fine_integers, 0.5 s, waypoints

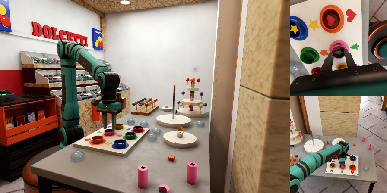R 584 -62 831, 0 0 -100, -93 -36 0, 35. Camera 1222 -545 1101, -64 75 -15, 76 65 1
58402,-6153,83096,25928,-17728,-32,3527

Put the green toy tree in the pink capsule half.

58442,-5712,82374,25926,-17726,-40,727
